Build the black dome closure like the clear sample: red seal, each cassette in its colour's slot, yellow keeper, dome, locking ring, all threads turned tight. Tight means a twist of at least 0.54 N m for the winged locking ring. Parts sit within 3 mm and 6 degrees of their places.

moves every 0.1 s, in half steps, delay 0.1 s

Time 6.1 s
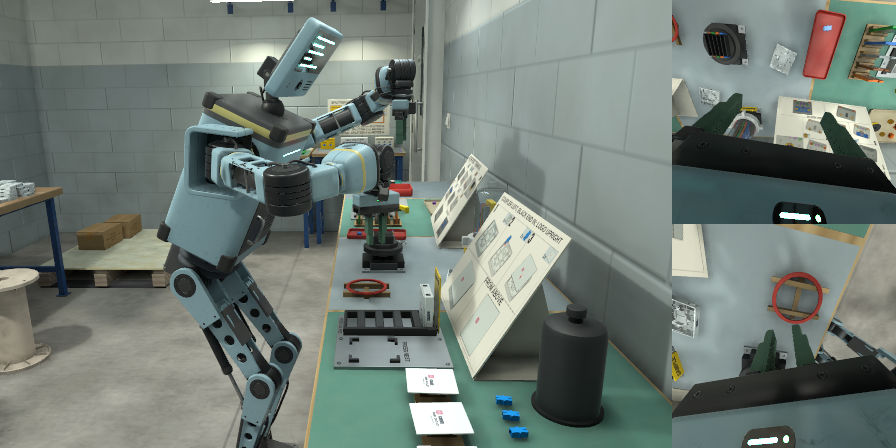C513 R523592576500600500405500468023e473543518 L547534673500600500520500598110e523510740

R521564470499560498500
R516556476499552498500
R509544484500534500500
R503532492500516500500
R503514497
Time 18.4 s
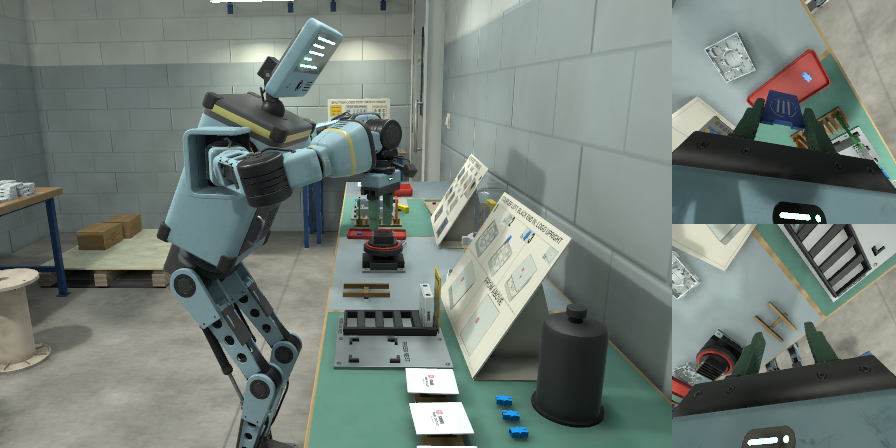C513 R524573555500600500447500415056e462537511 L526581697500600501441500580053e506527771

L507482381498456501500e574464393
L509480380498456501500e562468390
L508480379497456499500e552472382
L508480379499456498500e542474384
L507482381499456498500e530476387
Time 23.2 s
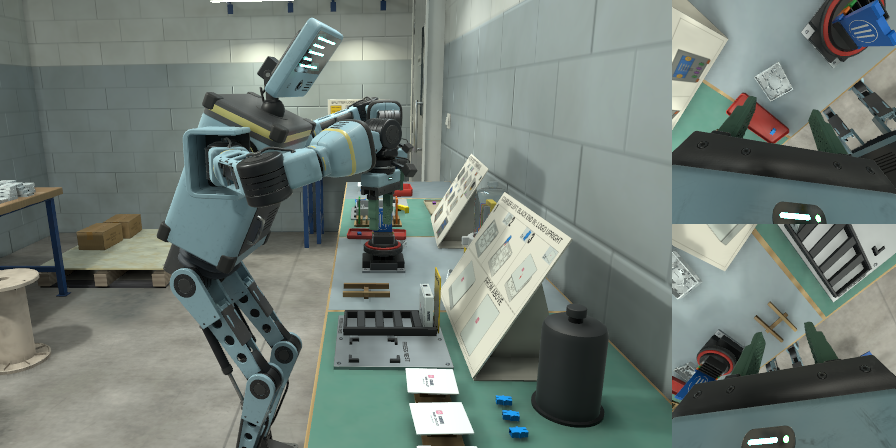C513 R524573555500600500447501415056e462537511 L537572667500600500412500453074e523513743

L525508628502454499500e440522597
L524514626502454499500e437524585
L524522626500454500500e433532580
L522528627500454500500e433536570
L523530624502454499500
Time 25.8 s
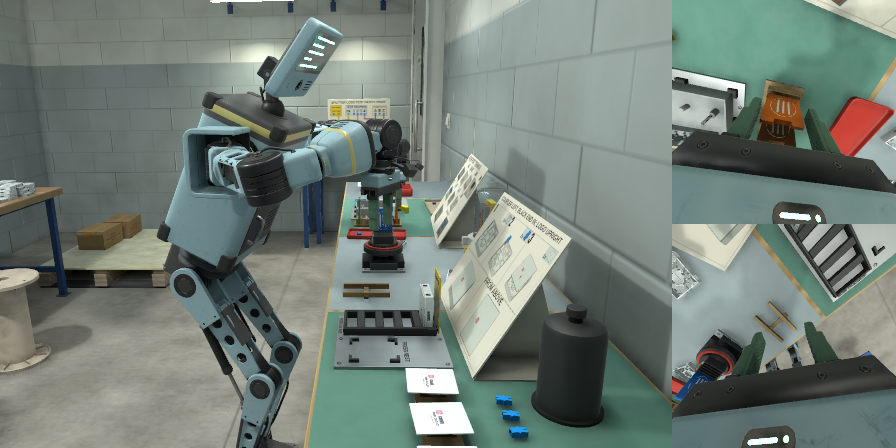C513 R524573555500600500447500415056e462536511 L553601749500600501496501400054e486535785

L500502500500500500490
L500502500500500500490
L500502500500500500490
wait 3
L500488500
L500472500
L499450496
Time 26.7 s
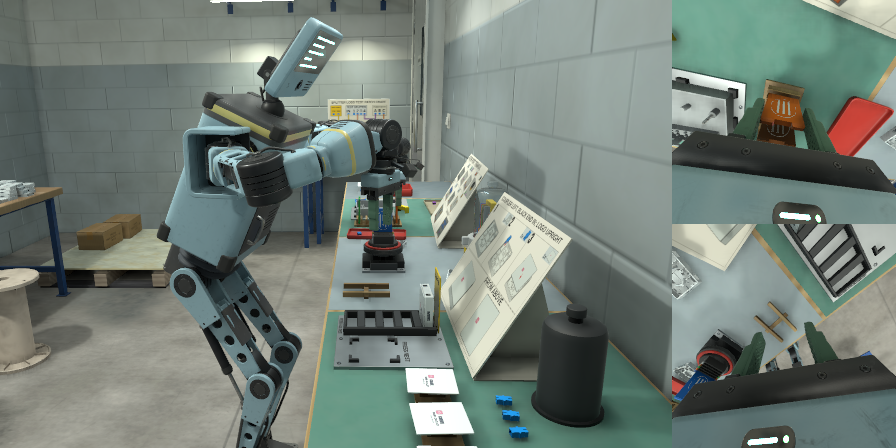C513 R524573555500600500447500415056e462537511 L554600749500600501496501400053e486535785

L497436486498504501500
L493440460500514500500
L487454430500524500500
L483462403500534500500e537476479
Re500496500 L481462387500540500500e548466470
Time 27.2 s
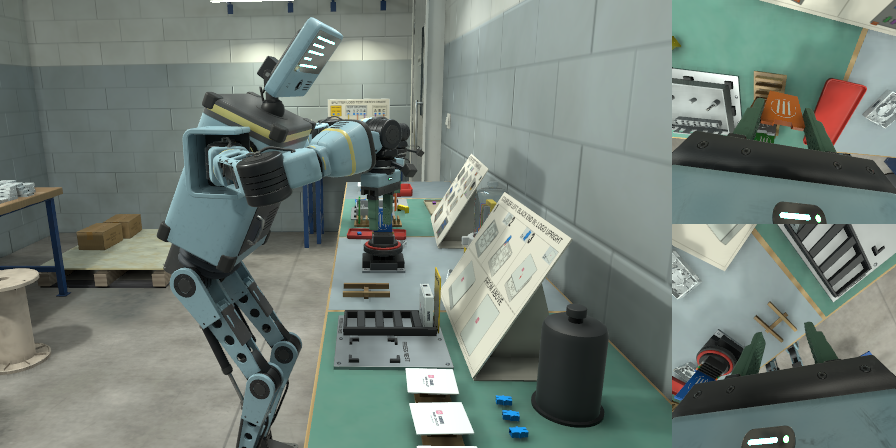C513 R524573555500600500447500415056e462536511 L551586738501600500483500401053e488532784

L480464383501540502500
L478464384501540502500
L480462383498540501500
L480466383498540501500e559460442
L479464381498542501500
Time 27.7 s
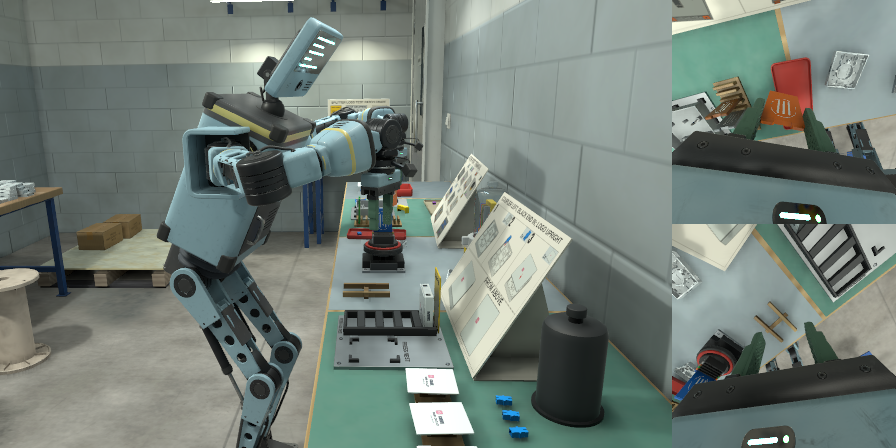C513 R524573555500600500447500415056e462536511 L546577710500600501451501413053e502523773

L478462384500542500500
L479462381500540500500
L479464381498540501500e552462408
L480464383498540501500e544462405
L480462383500542500500e539468403
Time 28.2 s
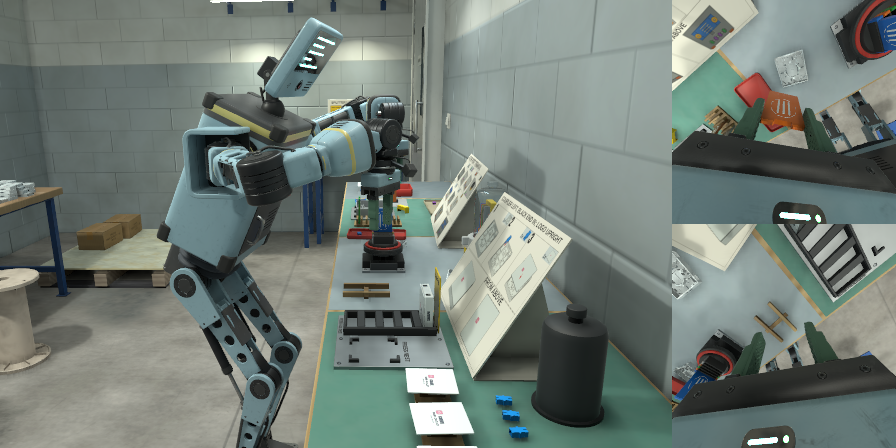C513 R524573555500600500447500415056e462536511 L539566675500600500419500441053e518513752

L478464384500542500500e533472394
L477464382500540500500e524472393
L480462383497540499500
L480464385498540501500
L481468393500538500500
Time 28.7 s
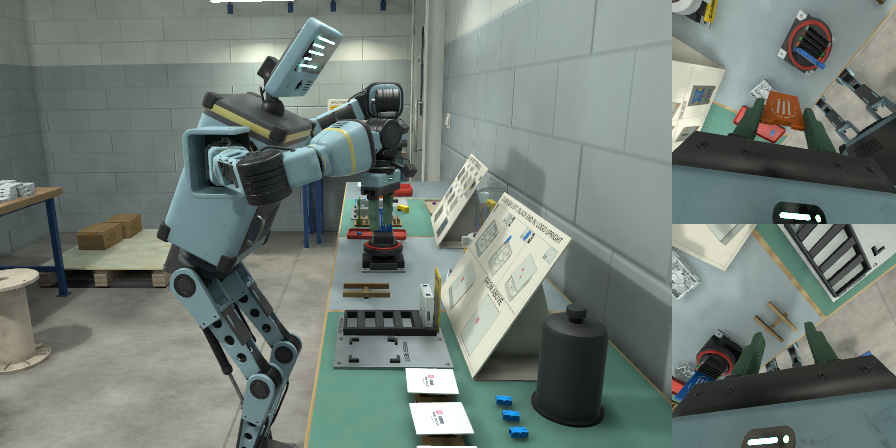C513 R524573555500600500447500415056e462536511 L533556643500600500403500476053e526505723

L481474404500534500500
L486492426499528498500
L491516450499520498500
L495538470498512501500
L497554482
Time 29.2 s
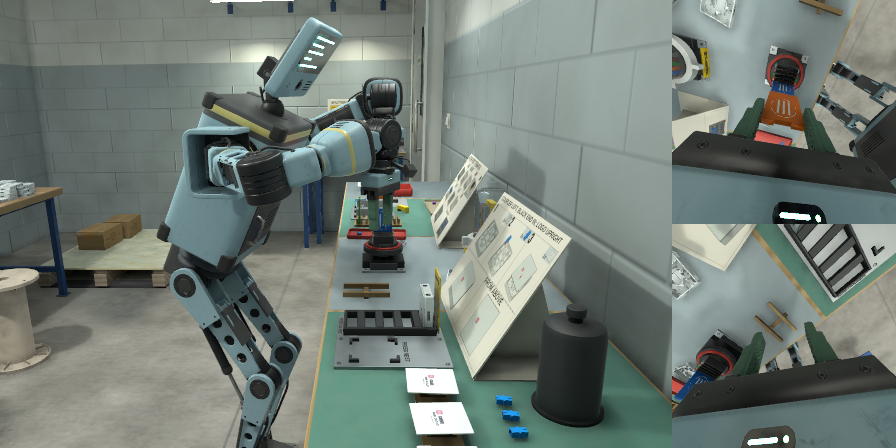C513 R524573555500600500447500415056e462536511 L529554622500600501400500502053e526504700

L499570492e509524494
L501576497e510528498
L501560502
L501540502
L501518502
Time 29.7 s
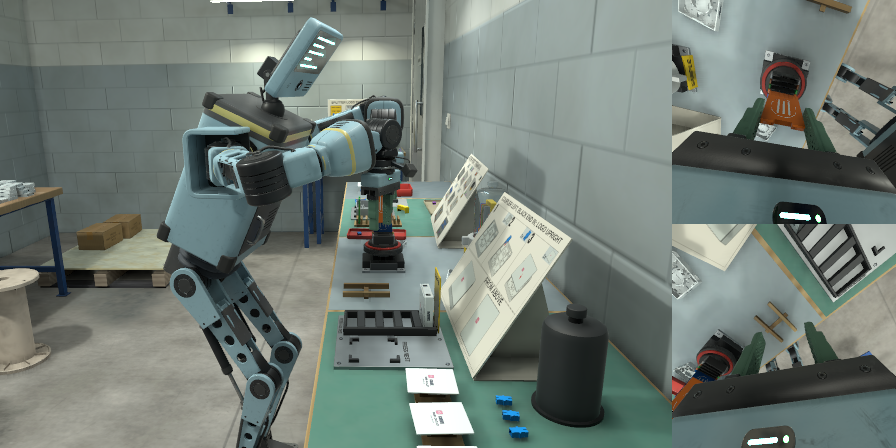C513 R524573555500600500447500415056e462536511 L529571621500600500400500503053e529512698

L500506500
hold
hold
L500506506
L500514511
L501520513
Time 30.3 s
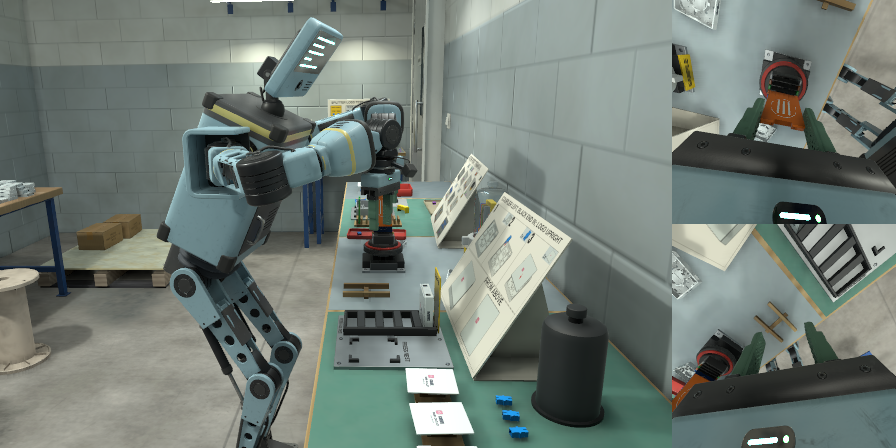C513 R524573555500600500447500415056e462536511 L529573622500600500400500503053e530513699

L500520511499502498500
L500522506
L499522503500500500500
L500526500
L500530500
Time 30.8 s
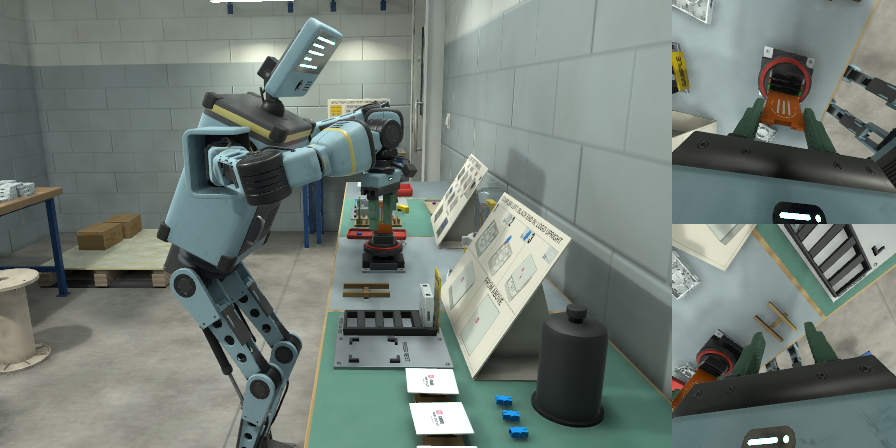C513 R524573555500600500447500415056e462536511 L529579623501600500400501504053e531516701

L500526500
L500520500
L500510500
hold
hold
L500502500500500500515
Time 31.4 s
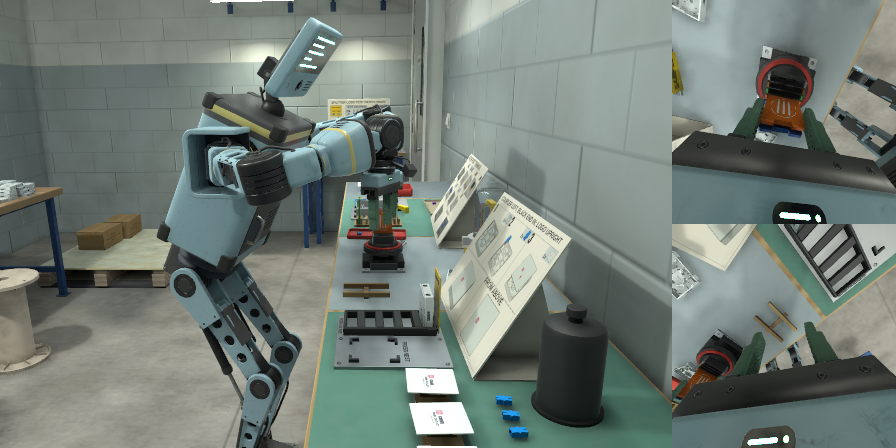C513 R524573555500600500447500415056e462536511 L529584623501600500400501503053e531519700

hold
hold
hold
hold
hold
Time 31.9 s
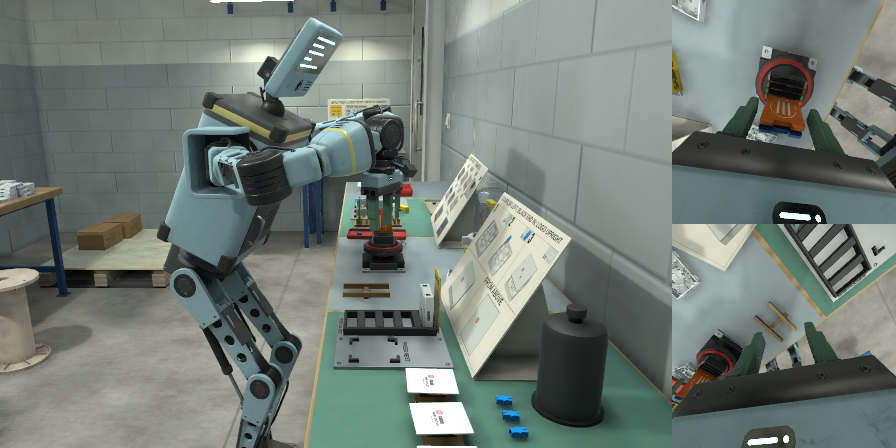C513 R524573555500600500447500415056e462536511 L529584623500600500400500504068e531519700

L500488500
L501472502
L499454509500496500500
L496446523500492500506
L494462556500480500500e494468554
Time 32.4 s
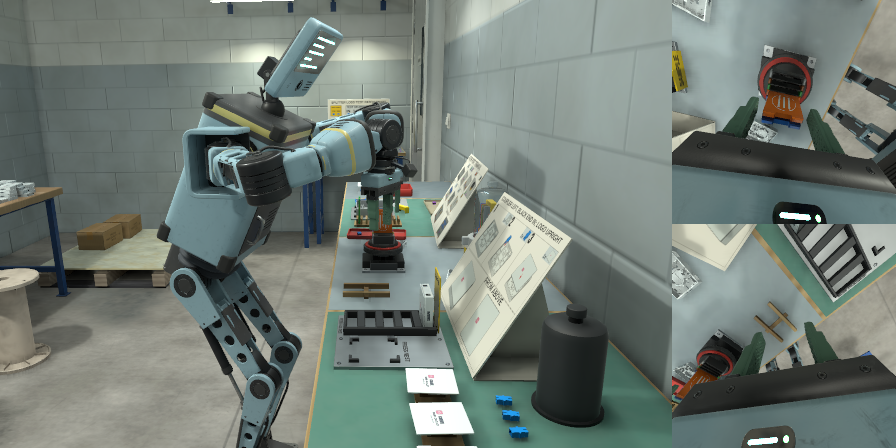C513 R524573555500600500447500415056e462536511 L529579624501600500400501502068e531516702

L492488587500470500500
L491500607500462500500
L488504617500458500500
L488504623501458502500
L488506623501458502500e464502622
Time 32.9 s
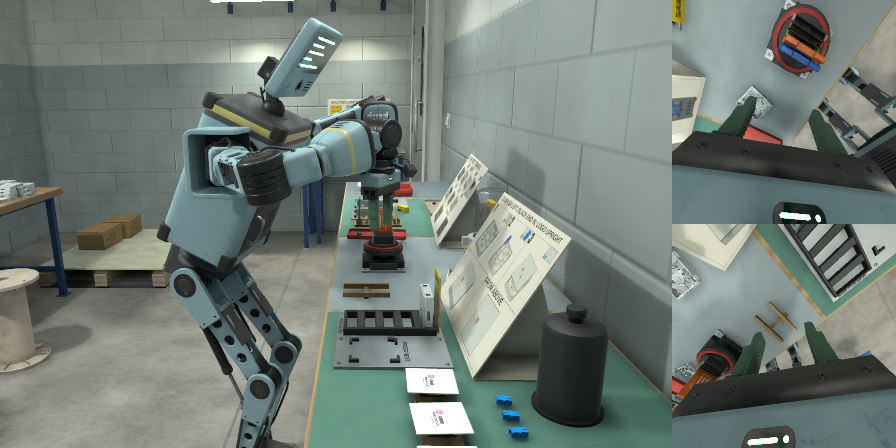C513 R524573555500600500447501415056e462536511 L527574647501600499403501474074e528511725

L488506623501456502500e454504617
L488504621500456500500e443510617
L488504621502458499500
L488506621503458501500
L488504623501456502500
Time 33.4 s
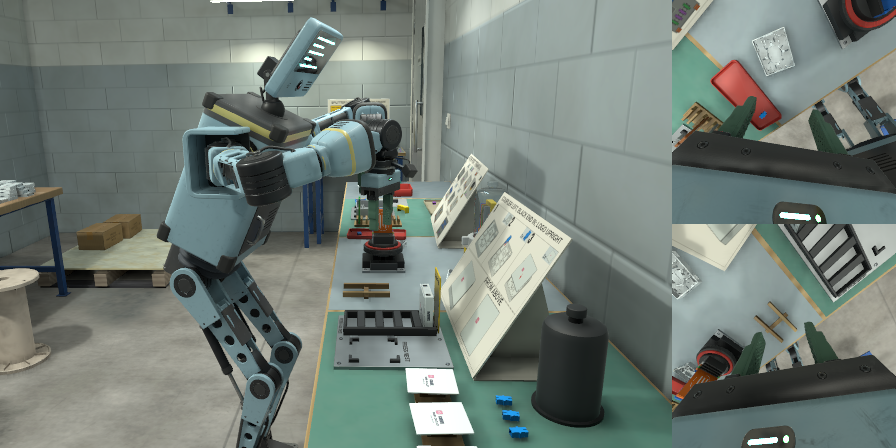C513 R524573555500600500447501415056e462536511 L524575680501600500421501438074e515514757

L488506623501458502500
L488506623503458501500
L490508622502456499500
L490512622502456499500
L488518623503458501500
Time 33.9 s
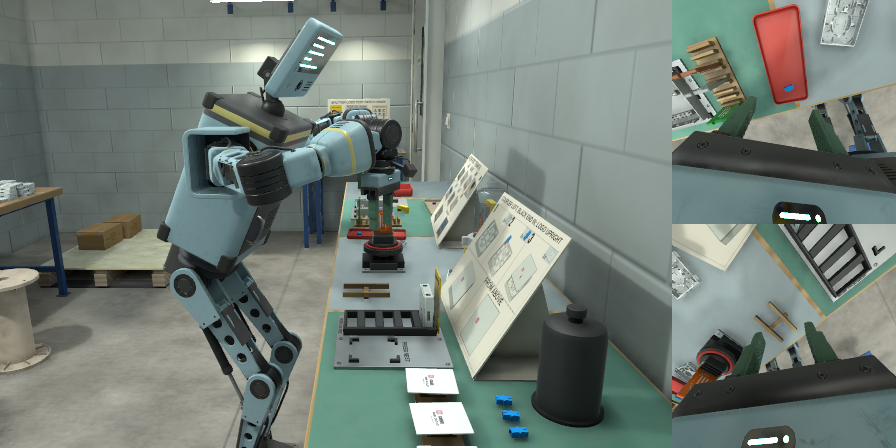C513 R524573555500600500447501415056e462536511 L521577713501600500452500412074e488528784

L489528618501458502500
L489534614501460502500e393560523
L490534601503466501500e413552513
L493532580502472499500e433536505
L496528551502482499500e458522502
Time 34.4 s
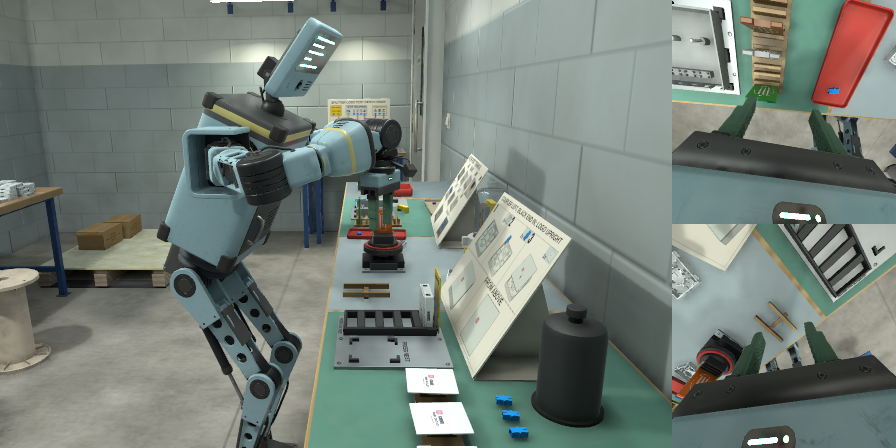C513 R524573555500600500447501415056e462536511 L518584743500600499487499401074e460544792

L499522524503492501500
L502512510
hold
hold
hold
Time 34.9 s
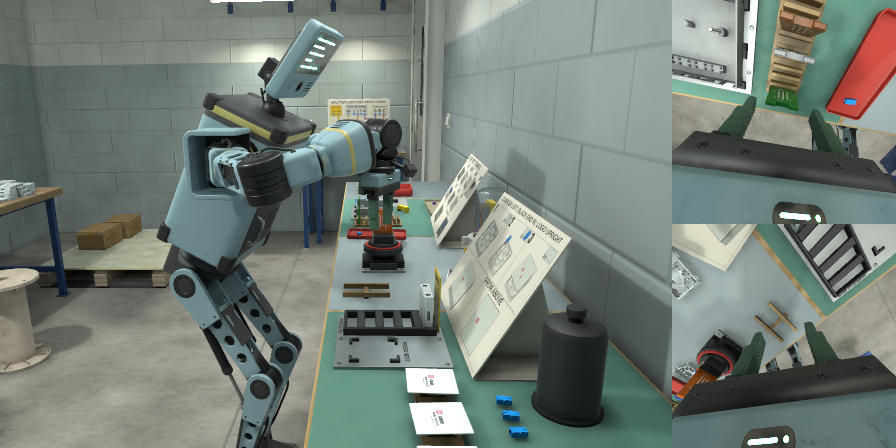C513 R524573555500600500447501415056e462536511 L518589750500600500495500400074e454547793

L500514500
L498528501
L498542501
L500548500499500498500
L500544500
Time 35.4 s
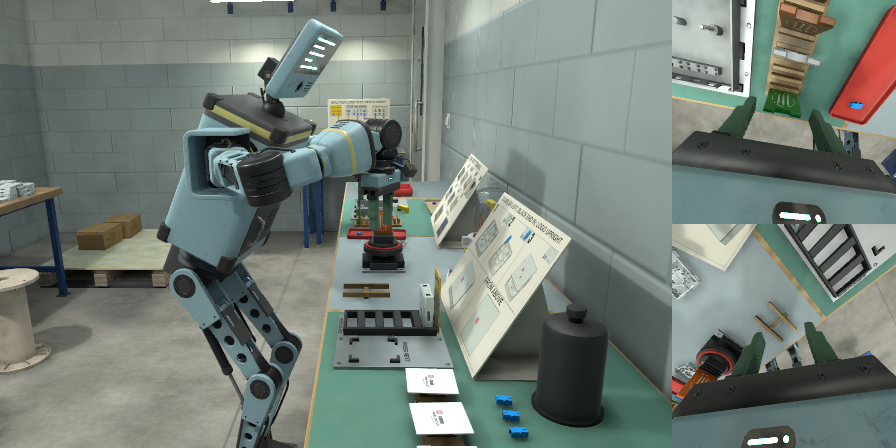C513 R524573555500600500447500415056e462536511 L517596750500600500495500400074e453547793

L500530500500500500460e496508500
L501516502500500500460e497508499
L500506500499500498460
L500504500500500500460
L500502500500500500490
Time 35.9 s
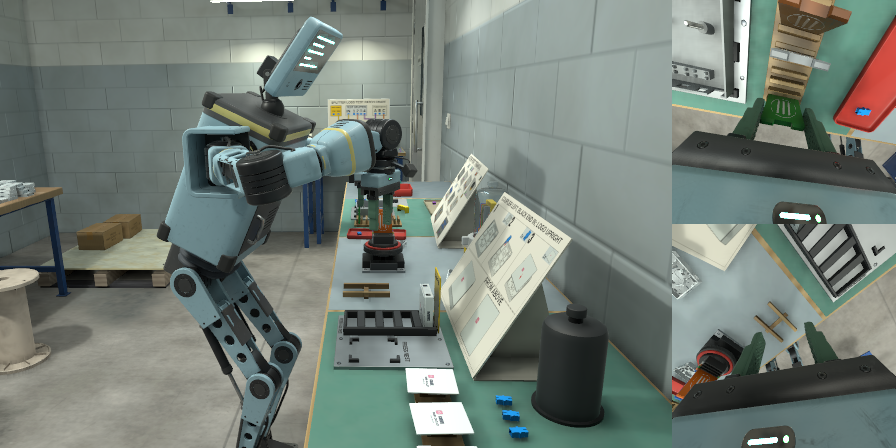C513 R524573555500600500447500415056e462536511 L517601751501600500495500400053e452548792

L500502500500498500490
L500502500500498500490
hold
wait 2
L500490500
L499472498
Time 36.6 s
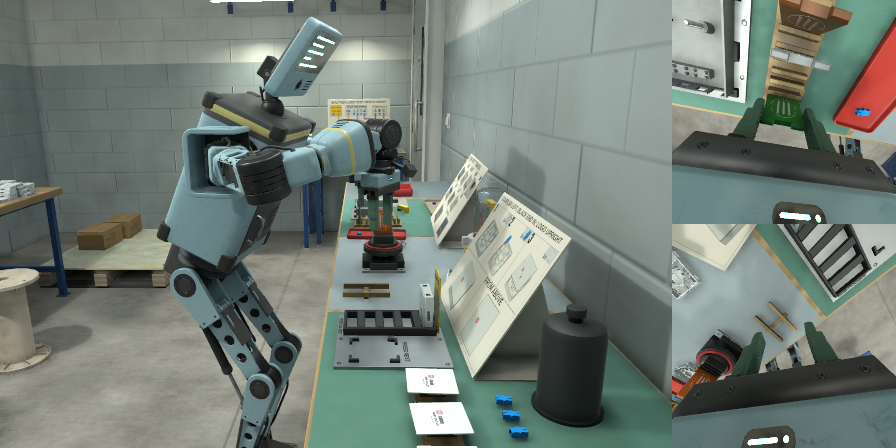C513 R524573555500600500447500415056e462536511 L518601751500600500496500400053e452548792

L500448496500502500500
L501434487500506500500
L504442455500516500500
L508454422500526500500
L511462399501534502500
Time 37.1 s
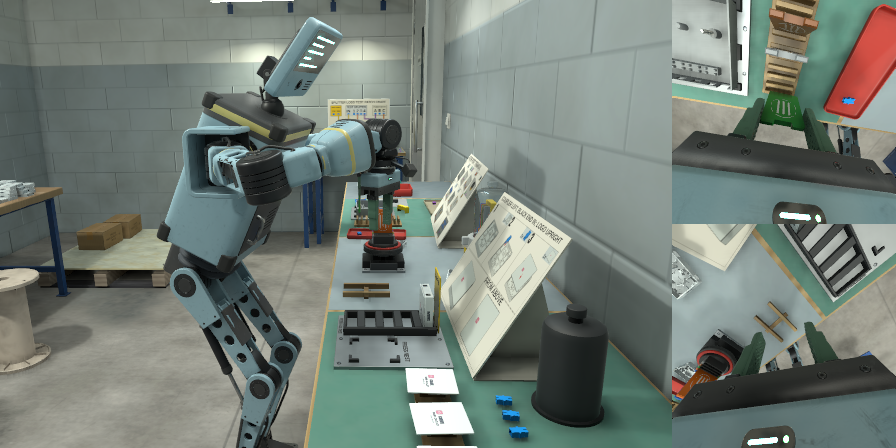C513 R524573555500600500447500415056e462536511 L518589746501600500490500400053e456545793

L513462385499538503500
L510462380498540501500
L510462378497542499500e616428450
Re502502499 L510464380498540501500e614424435
L513462376498540501500e610424420
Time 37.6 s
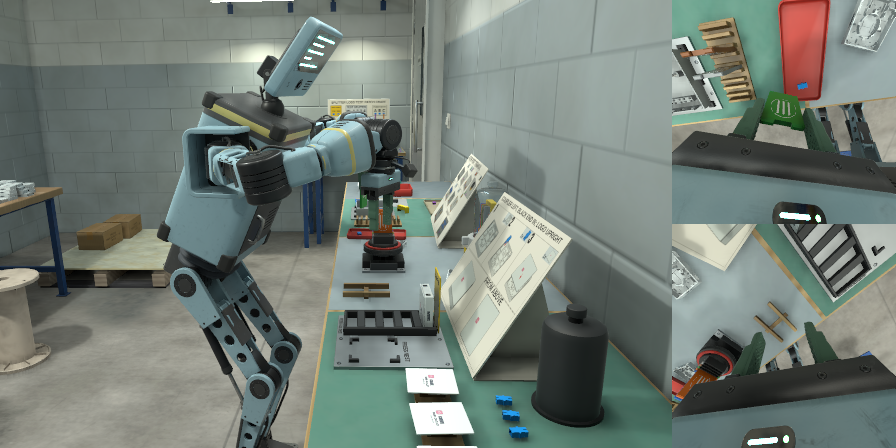C513 R524573555500600500447500415056e462535511 L520578716501600501457501410053e486529785

L512462379500540500500e600434411
L512458379499540498500e589436400
L512464377498540501500e579446396
L512462379498542501500e567454392
L512462379498542501500e556460387
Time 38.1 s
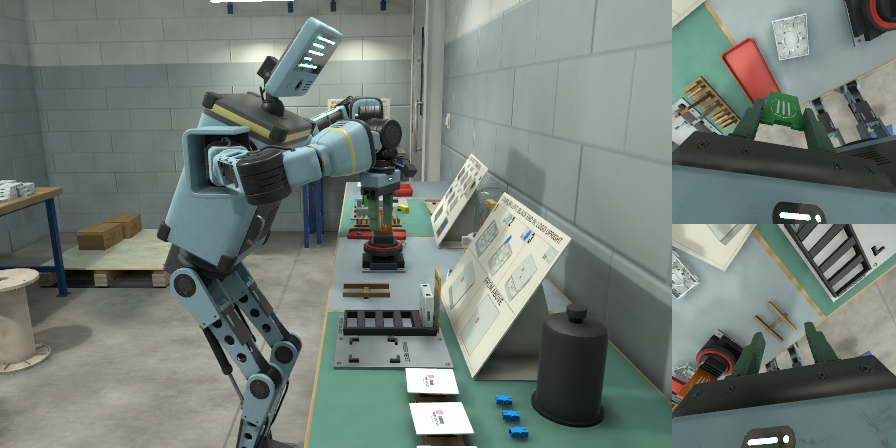C513 R524573555500600500447500415056e462536511 L523568683500600501427501432053e512511760

L512462379500540500500e548466382
L512462379499540498500e540476383
L512462379499540498500e528478381
L513464381498540501500e519484385
L513462381498540501500
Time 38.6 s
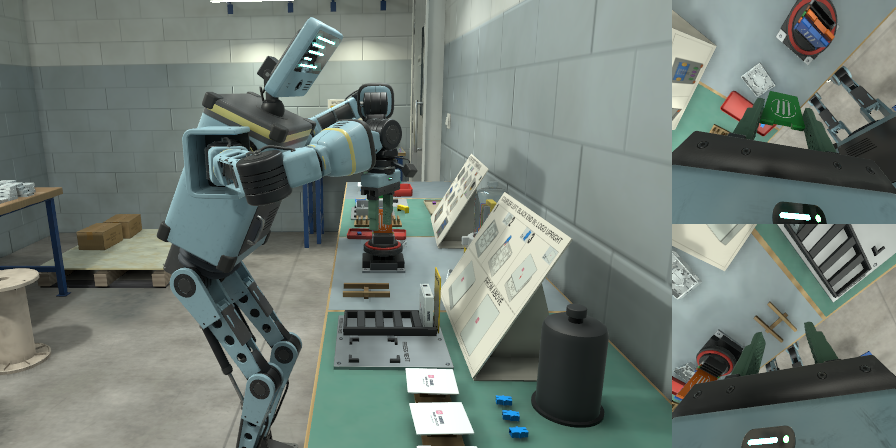C513 R524573555500600500447500415056e462536511 L526558650500600501406501465053e524502727

L510466390500538500500
L509474404499534498500
L507494426499526498500
L506518450499518498500
L506540472499512498500
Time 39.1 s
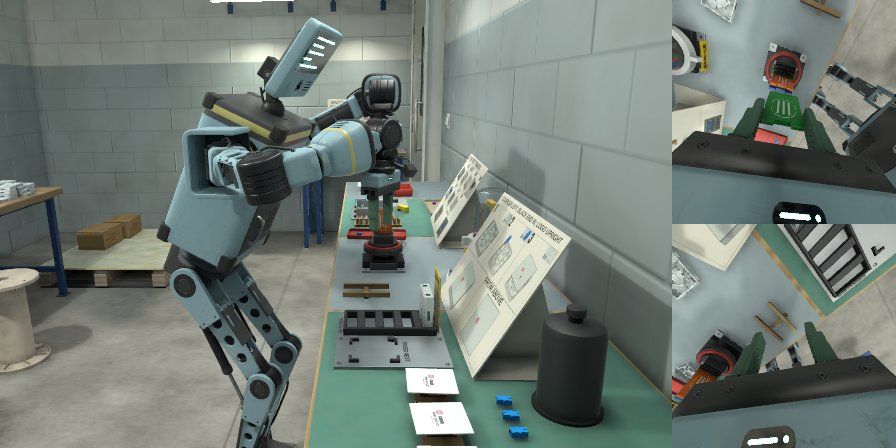C513 R524573555500600500447500415056e462536511 L528551623500600501400500497053e525502700

L506556483
L503570490
L501578497e513532499
L500564500e509524501
L500540500e506516504
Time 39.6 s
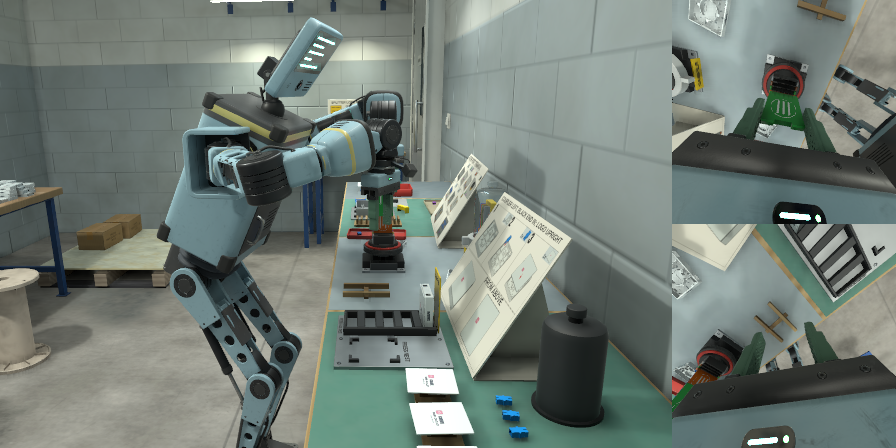C513 R524573555500600500447500415056e462536511 L529566618501600501400501503053e528509695

L498520501e503508501
hold
hold
hold
hold
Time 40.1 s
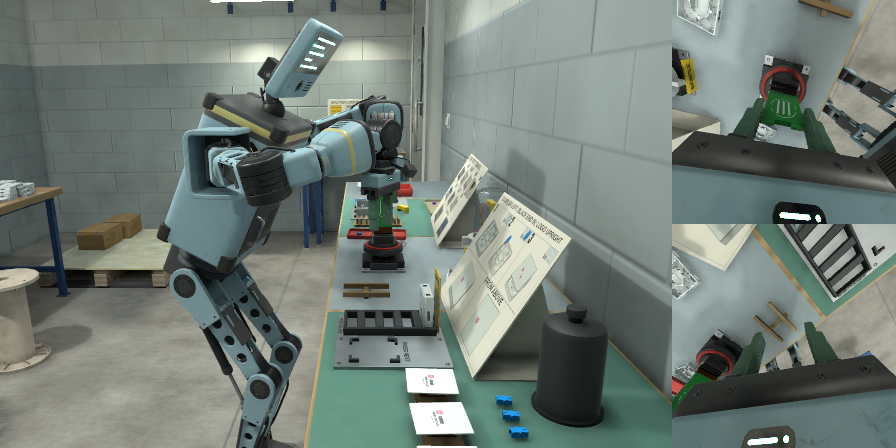C513 R524573555500600500447501415056e462536511 L529572618501600500400501503053e528511695

hold
L500508506
L500514511498502501500
L501520513
L502522510
L500522506
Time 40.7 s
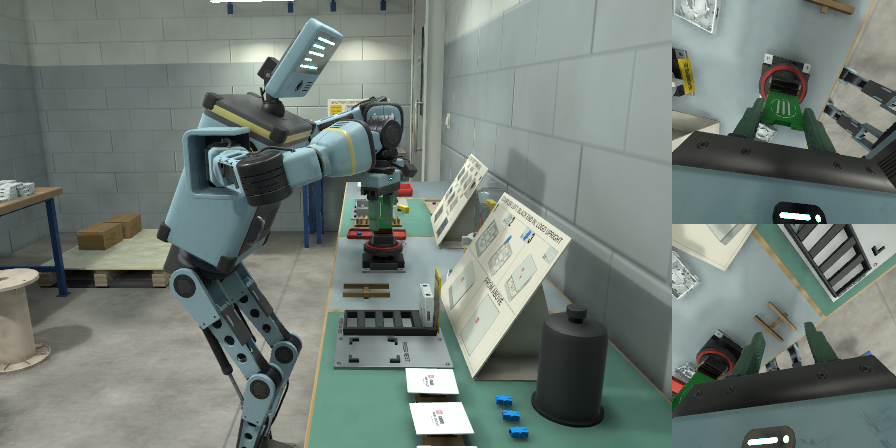C513 R524573555500600500447500415056e462536511 L529574620501600499400501503053e529513697

L499522503
L500526500
L500530500
L500526500
L500520500
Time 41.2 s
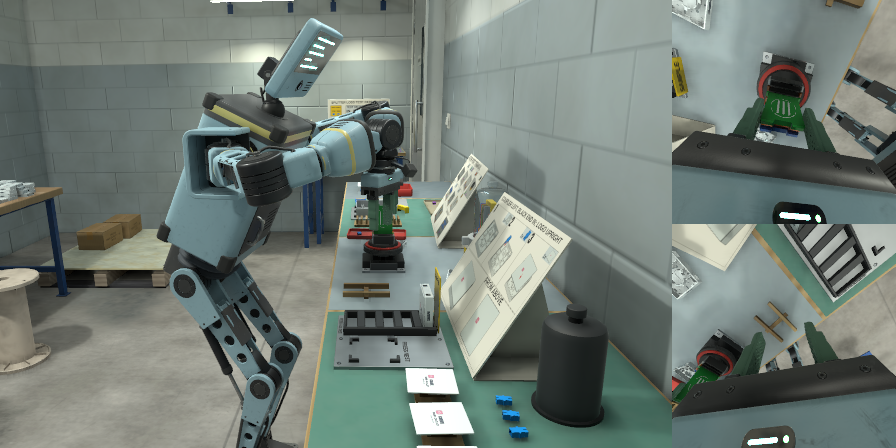C513 R524573555500600500447500415056e462536511 L529581621501600499400501503053e530516698

hold
L500504500
hold
hold
L500502500500500500515
hold
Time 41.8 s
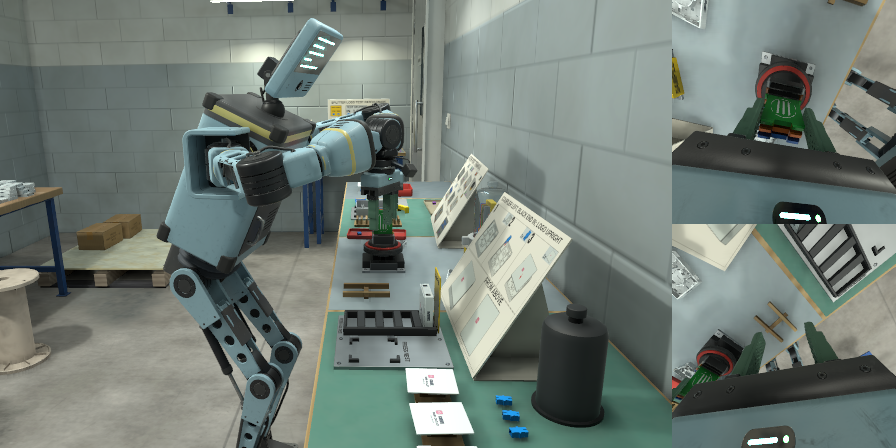C513 R524573555500600500447500415056e462536511 L529584621500600500400500503053e531517698

hold
hold
hold
hold
hold
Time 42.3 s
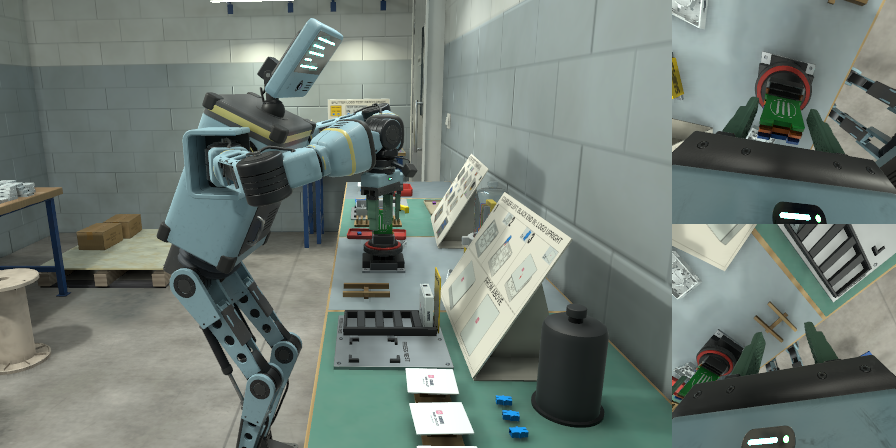C513 R524573555500600500447500415056e462536511 L529584621500600499400500504068e531518698

hold
L500488500
L501472502
L502454510500496500500
L503444523500492500506
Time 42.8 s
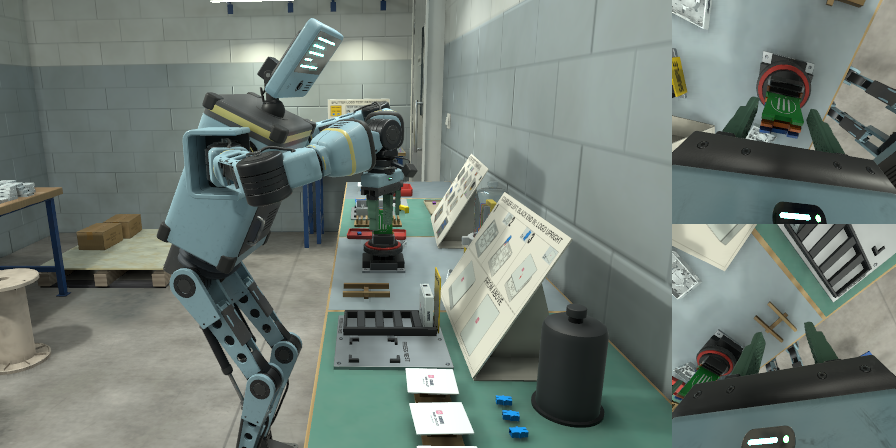C513 R524573555500600500447500415056e462536511 L529580621500600499400500503068e530516698

L505460556500482500500
L509486587500470500500e497480585
L514504611501462502500e494486604
L515510619501458502500
L513514620500458500500
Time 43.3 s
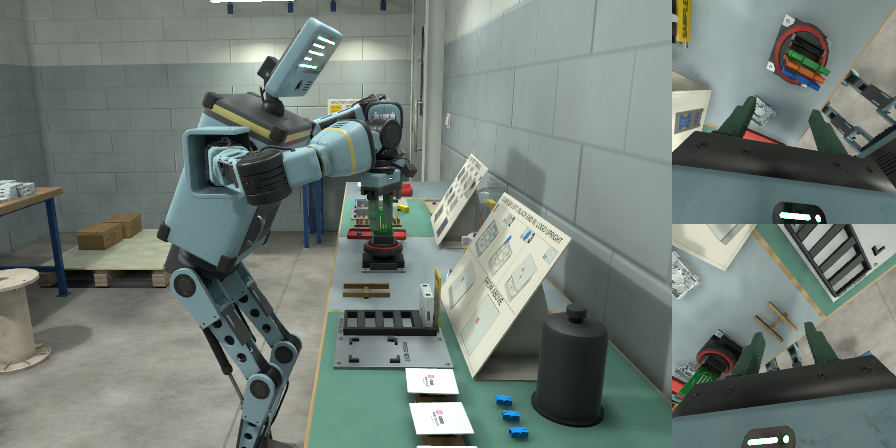C513 R524573555500600500447501415056e462536511 L532574642500600500402500478074e529510716

L513516620500458500500
L514514621501458502500
L514514621501458502500e455514610
L514516621502458499500e448518607
L513514620502458499500e442522598
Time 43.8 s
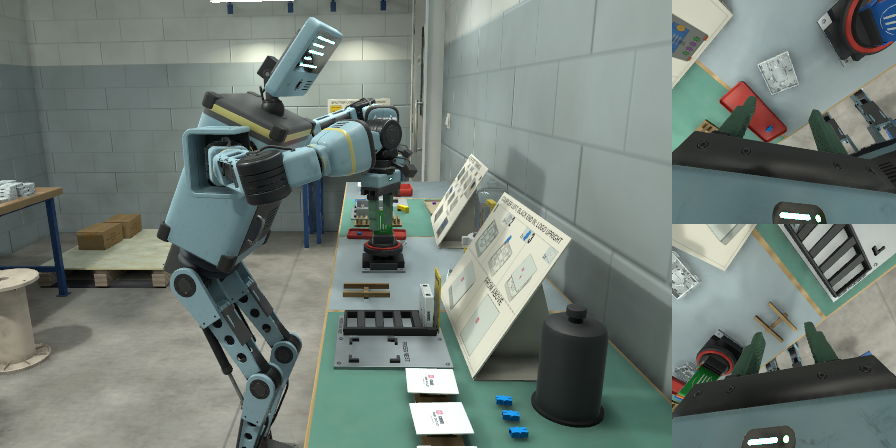C513 R524573555500600500447501415056e462536511 L536578675500600499419500442074e521514748

L513514620501458502500e436530594
L514514621501458502500e430530588
L514518621503458501500e428532578
L514516623502458499500
L514514621502458499500
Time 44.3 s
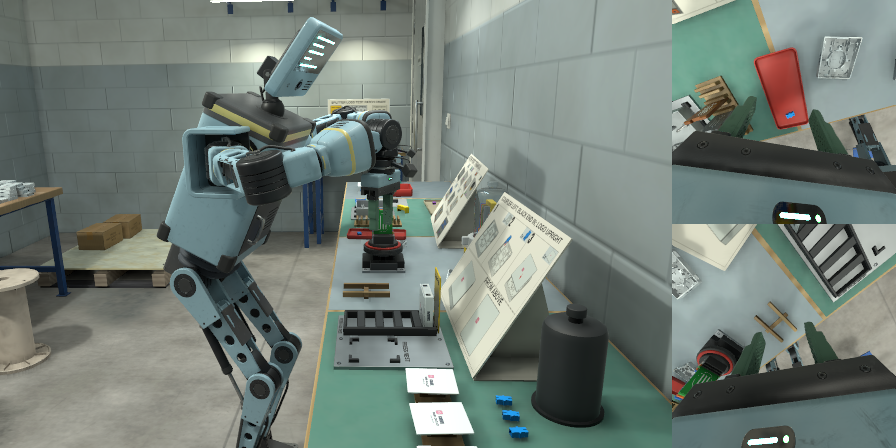C513 R524573555500600500447501415056e462536511 L540582707500600500448500415074e503522773

L514514621500458500500
L513514620501458502500
L512514618503460501500
L513512603502464499500
L511512582502472499500
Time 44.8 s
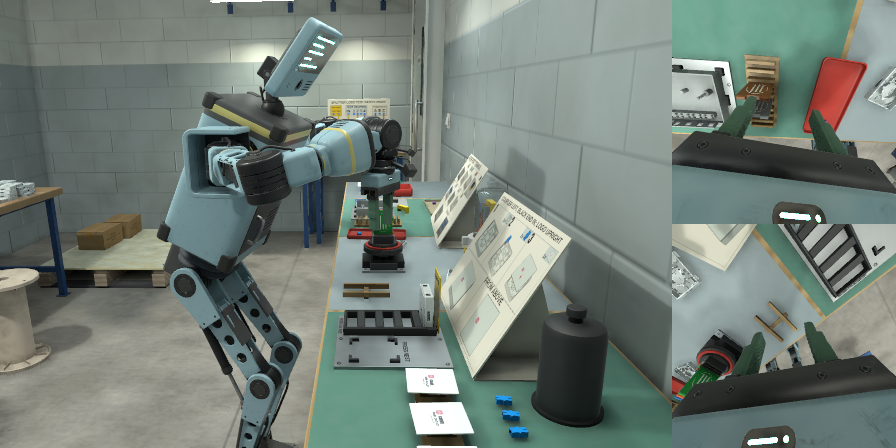C513 R524573555500600500447501415056e462536511 L543586739500600500484500401074e483533786

L506514554502482499500
L503516525500492500500
L502512510500496500500
L501504502
hold
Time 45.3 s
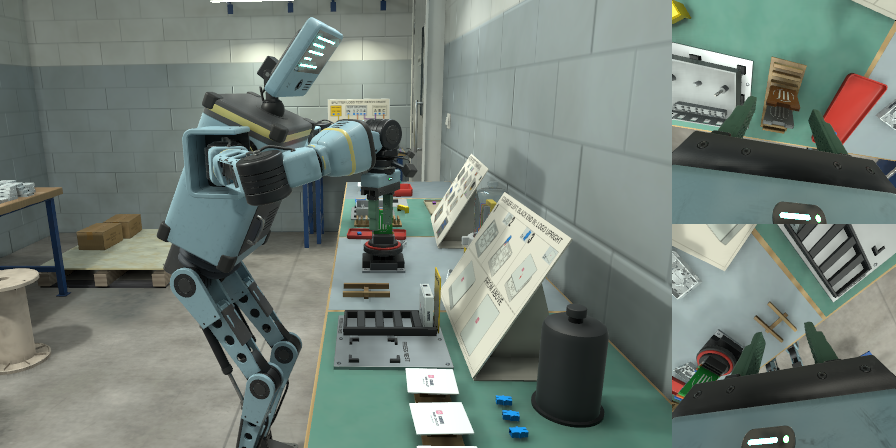C513 R524573555500600500447500415056e462536511 L544590750500600500496500400074e478536789

hold
L502512499
L501526497
L499542498
L500548500
